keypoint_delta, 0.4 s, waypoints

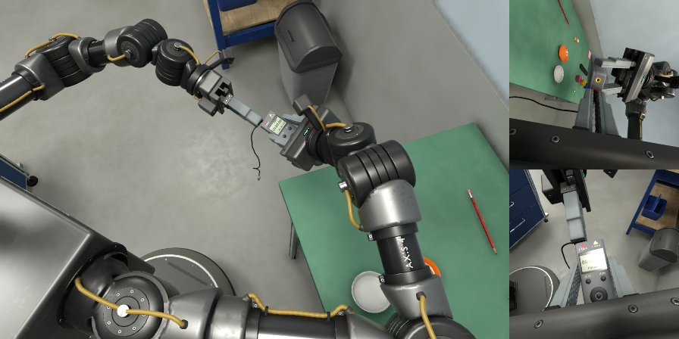R 12 655 399, -53 61 59, 59 -24 77, 39. L -42 650 420, 80 25 -55, 6 -94 -34, 6. Camera 965, -6 90 43, 100 7 0

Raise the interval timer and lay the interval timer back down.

R500500500507497506495502492 L500500500502486495500516506
